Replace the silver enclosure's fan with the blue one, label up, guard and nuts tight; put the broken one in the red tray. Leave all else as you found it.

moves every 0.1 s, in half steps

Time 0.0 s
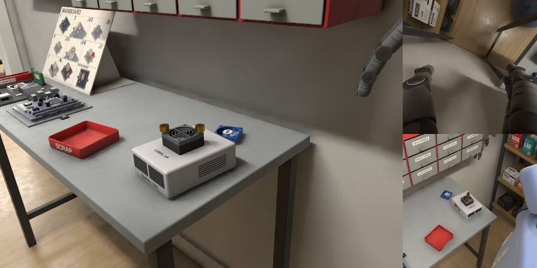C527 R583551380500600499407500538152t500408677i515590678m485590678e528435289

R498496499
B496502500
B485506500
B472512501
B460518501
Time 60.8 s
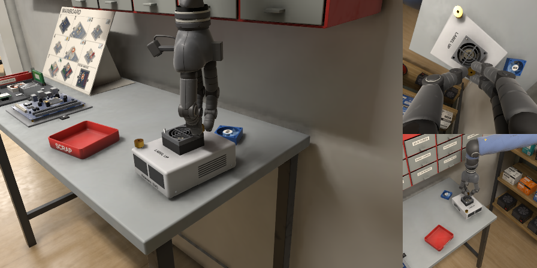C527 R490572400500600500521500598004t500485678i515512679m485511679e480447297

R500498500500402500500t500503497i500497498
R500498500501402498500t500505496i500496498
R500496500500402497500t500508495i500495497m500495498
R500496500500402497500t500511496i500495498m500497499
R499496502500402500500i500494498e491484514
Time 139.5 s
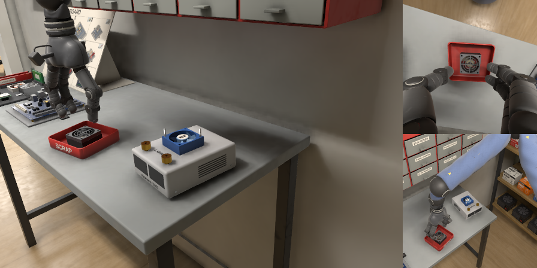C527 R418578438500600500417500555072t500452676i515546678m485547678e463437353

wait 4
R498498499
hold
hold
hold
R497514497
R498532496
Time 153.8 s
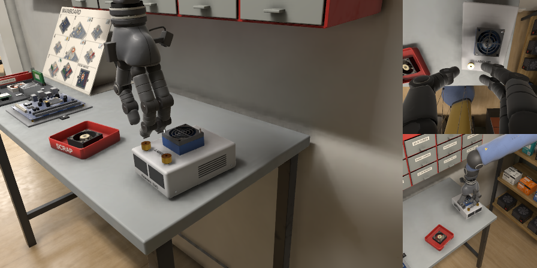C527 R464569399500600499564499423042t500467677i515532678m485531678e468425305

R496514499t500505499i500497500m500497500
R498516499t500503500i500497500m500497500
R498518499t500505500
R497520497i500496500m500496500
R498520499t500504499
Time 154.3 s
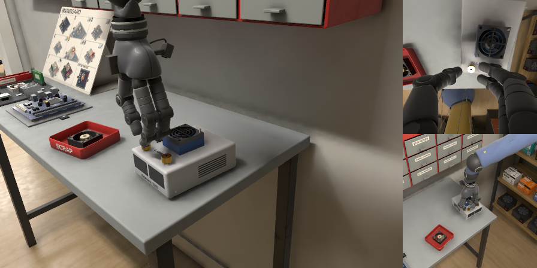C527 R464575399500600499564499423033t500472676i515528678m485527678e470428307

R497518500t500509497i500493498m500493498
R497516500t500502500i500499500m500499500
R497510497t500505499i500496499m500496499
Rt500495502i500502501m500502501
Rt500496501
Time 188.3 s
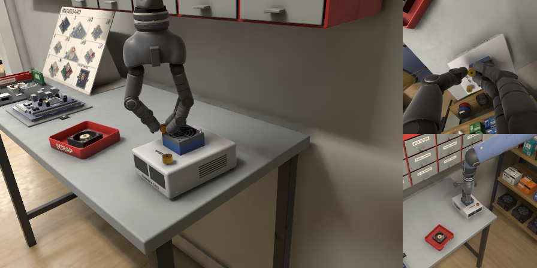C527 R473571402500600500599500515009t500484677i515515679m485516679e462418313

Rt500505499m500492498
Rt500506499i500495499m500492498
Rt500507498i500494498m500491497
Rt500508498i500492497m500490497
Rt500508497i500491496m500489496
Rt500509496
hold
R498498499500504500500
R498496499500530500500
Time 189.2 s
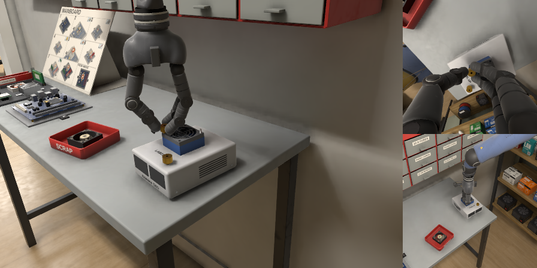C527 R473572402500600500599500514003t500486677i515509677m485514679e462418313

R496496499500562500500e520526488
R497498500500584500500
R497496500500594500500
R497496500500598500500t500500499i500503501
R498498499500600500500t500501499i500504502
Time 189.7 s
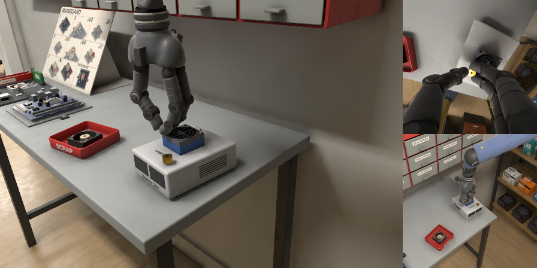C527 R473572403500600500581500442004t500485677i515509677m485514679e467424309

R498496499500600500500i500505503m500491497
R497496500500600500500t500504498i500505502m500493497
R497498500502600501500t500506498m500494498e526540488
R497498500502600501500t500508498i500502500m500495498
R500498497499600502500
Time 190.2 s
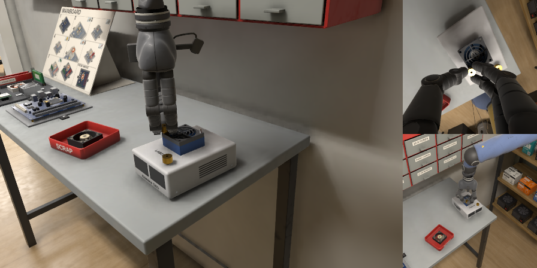C527 R473572403500600500501500400006t500485677i515514680m485513679e473432305

R500496497499600502500
R497496497500600500500t500501499i500494498
R498498496500600500500t500501499i500490496m500496498
R498498496502598501500t500502498i500489496e519534487
R500496497502596501500t500505498i500489496
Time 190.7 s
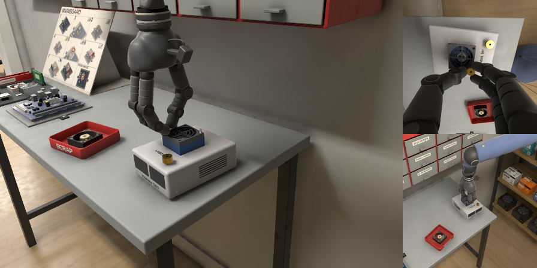C527 R474572403500600500420500440006t500483677i515512679m485511678e476439302

R500496497499596502500t500508497i500490496
R500496497499596502500t500510497
R498496496500596500500e515530492
R497496495500596500500
R495496496500596500500
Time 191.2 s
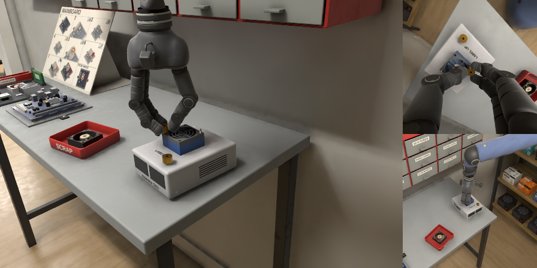C527 R474572402500600500403500525005t500484677i515511678m485512678e479445300

R495496496499594502500t500503499
R495496496500594503500t500504499
R495496496500596500500t500506498i500493497e512526492
R494496495500596500500t500509497i500495498
R494496498500596500500t500510496i500496498
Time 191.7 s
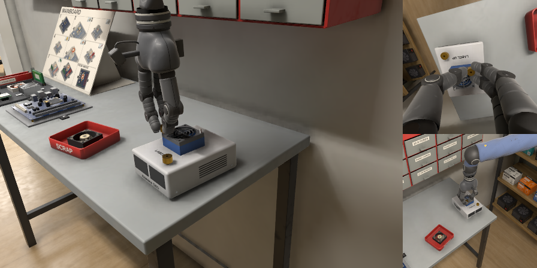C527 R474572402500600500460500592005t500484677i515511679m485512678e482450298

R494496498499596502500t500512495
R493496499500596503500
R492496501502596501500e509524495
R494496501500594500500
R493496502500588500500e496492507
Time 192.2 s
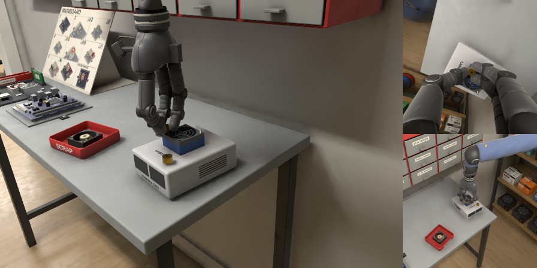C527 R473572401500600500547500588005t500486677i515513679m485513678e483453298

R495496503500580500500
R496496502502554501500e497496503
R497496500502522501500
R497496500
hold
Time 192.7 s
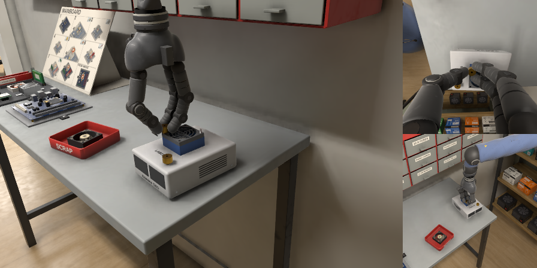C527 R473572401500600500578500563005t500486677i515513679m485513679e482451298

Rt500499500i500495498
Rt500499500i500498499m500498499
Ri500501500m500501500
Rt500500499i500502500m500502500
R496494499t500498500i500504500m500504500
R497494500500478500500t500497500i500504500m500505500
R498494499500446500500t500492500i500509500m500508500
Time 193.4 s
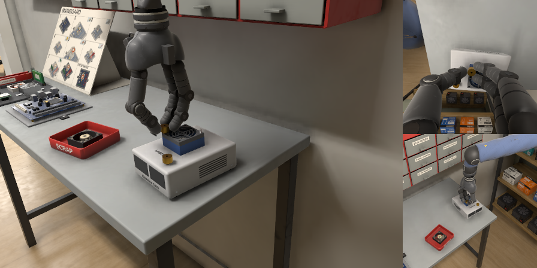C527 R472571402500600500570500572013t500482677i515517679m485517678e482450298

R498496499501422498500t500494500i500506500e491480505
R500496497500410497500m500504500
R500496497500406497500
R501496498500406500500
R500498500500404500500
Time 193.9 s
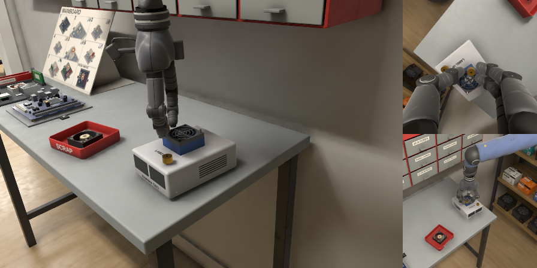C527 R473571401500600500492500600023t500477677i515522679m485522679e479444299

R500496500500404500500
R500496500500404497500i500499499
R500496500500404497500
R499496502500406500500e494488511
R499496502500406500500
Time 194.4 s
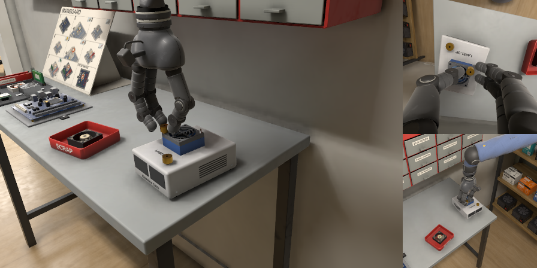C527 R474571402500600500417500556023t500477677i515521678m485522679e476438302

R500498500501404498500
R497496500501404498500
R496496502500404497500
R496496502500404497500
R499496502500404500500
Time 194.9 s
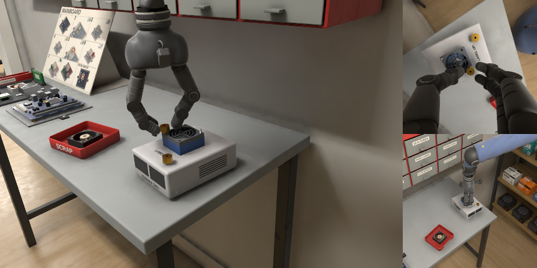C527 R474571402500600500405500469023t500477677i515521678m485522679e472431305

R497496500500402500500
R496498502501400498500
R494498501501400498500
R496496499501402498500
R494496501501402498500
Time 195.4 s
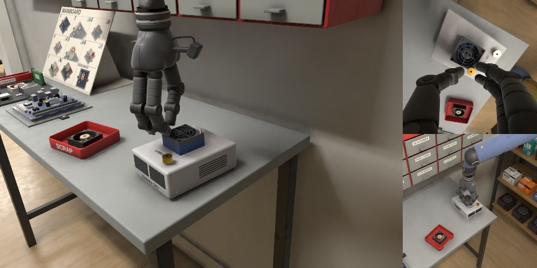C527 R473571403500600500468500405023t500477677i515521678m485522679e467424309

R494496501498400499500
R496498499498400499500
R496498499501400498500
R495498496501400498500
R495496496500400500500
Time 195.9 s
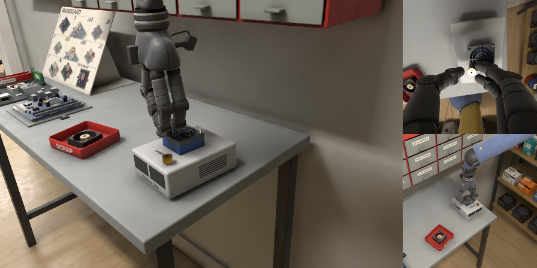C527 R473572403500600500558500419023t500477677i515521678m485522679e461416315

R494496498500400500500
R496496499501400498500
R498498496501400498500
R498496496500406500500e504506501
R498496496500416500500e541542469
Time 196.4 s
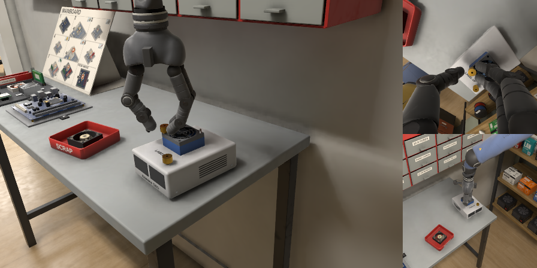C527 R472571402500600500600500496023t500477677i515521678m485522678e456411318

R500498497501440498500e549550463
R500498497501472498500
hold
hold
hold
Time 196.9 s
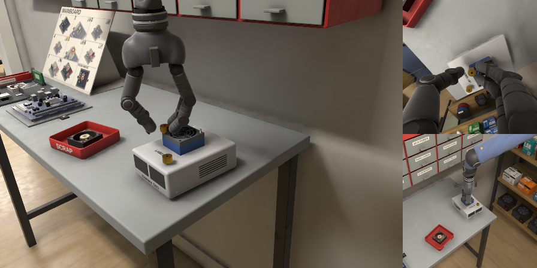C527 R472572402500600500599500516023t500477677i515521678m485522678e461417313

Rt500507500i500495501m500495501
hold
Rt500508500m500495501
Ri500494500m500494500
Rt500503500i500493499m500494500
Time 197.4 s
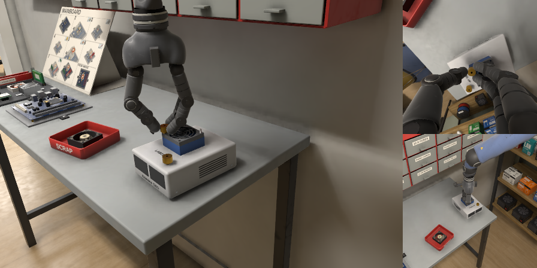C527 R472572402500600500599500516009t500484677i515515679m485516679e461417313

Rt500504499m500493499
Rt500506498i500493498m500492498
Rt500507498i500492498m500491497
Rt500508498i500491498m500489496
Rt500509497i500491497
Rt500510496i500490496
Rt500510495i500491496
R496496499500506500500
R497496500499532502500e515520497
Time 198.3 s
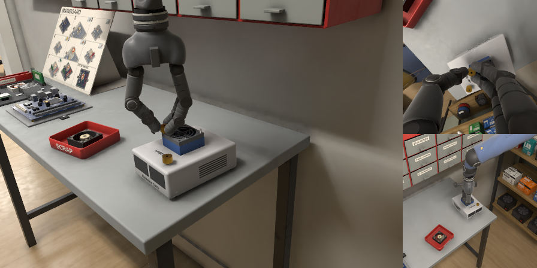C527 R473572402500600500599500514004t500486677i515511679m485513679e461417313

R497496500499562502500
R499496502500582500500t500501500i500499499
R497496500500592500500
R497496500500596500500t500502499
R497496500500598500500t500504498i500497498m500492497
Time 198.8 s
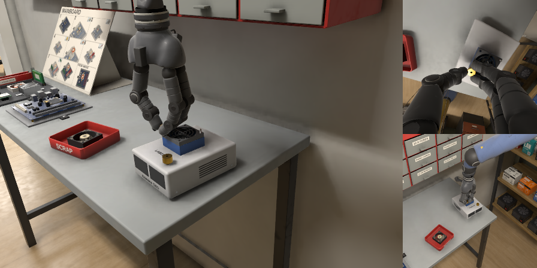C527 R473572403500600500582500443006t500484677i515512679m485512679e466423310

R497496500500598500500t500506498i500496498m500494498
R497496500499598502500t500508497i500495498m500495498
R497496500499598502500
R498496499500598500500
R498496499500596500500e524538486
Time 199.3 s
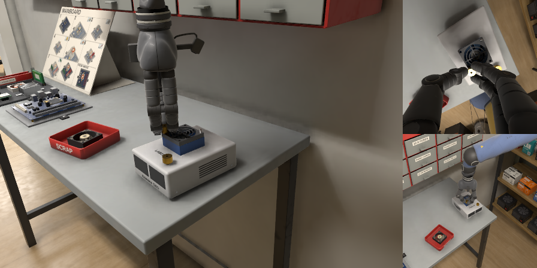C527 R474572403500600499505499400005t500485677i515512678m485513679e471430307

R498496499500596500500
R498496499500598500500t500502499i500498500m500495498
R497496497500598500500t500503499m500496498
R497496497500596500500t500505498i500497500
R497496497500596500500t500507498i500496500
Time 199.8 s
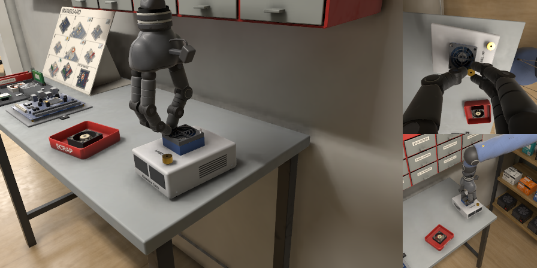C527 R474572402500600500424500435006t500484677i515511679m485512679e475437303

R498496499500598500500t500509497i500496499m500497499
R497496497500598500500t500511496i500496498
R497496497500598500500e516532490
R497496497502598501500
R496496499502596501500
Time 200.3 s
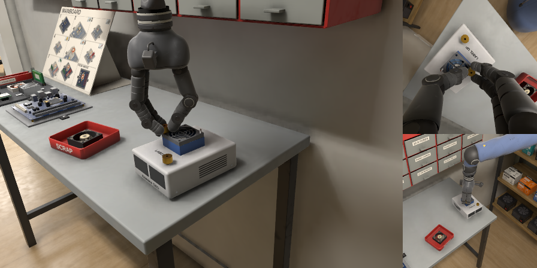C527 R474572402500600500402500521005t500485677i515511679m485513679e479444300

R494496498500596500500
R496496499500598500500
R496496499500598500500
R496496499500598500500e512526495
R494496501502598501500
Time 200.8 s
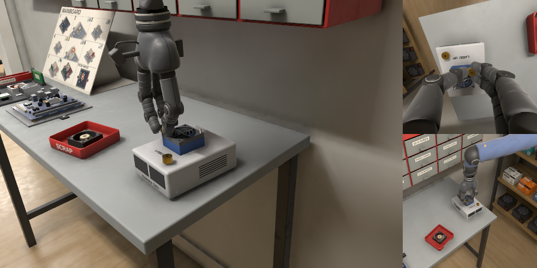C527 R473572401500600500457501590005t500485677i515510678m485514680e481448299

R494496501502596501500
R494496501499596502500t500501499
R496498502499592502500t500501499i500499500
R497498503500584500500t500501499i500502501m500493498e508522499
R498498499500560500500t500503499i500505502
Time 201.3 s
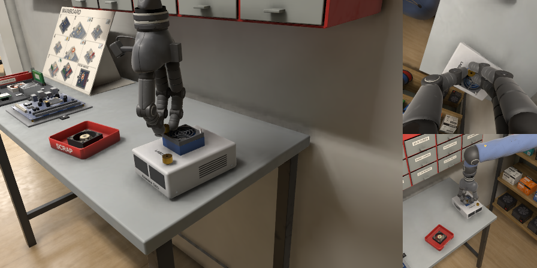C527 R473572402500600500541500591004t500484677i515505677m485515680e483452298

R500498497500526500500t500505498i500507502
Rt500507498m499493497
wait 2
Rt500501500m500493497
Rt500502499m500494498
R500498500500512500500t500503499m500495498
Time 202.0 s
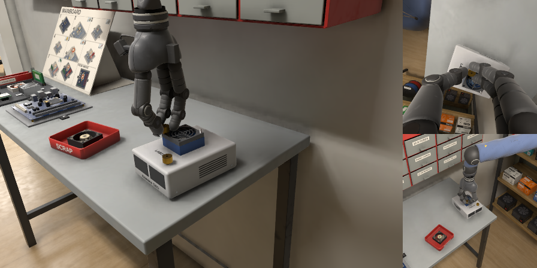C527 R472572402500600500551500586005t500485677i515507677m485516680e483453298

R500498500500532500500t500504498
R498498499500542500500t500506497m500496498
R498496499500546500500t500507497i501500500m500498499
R500496500500534500500
hold
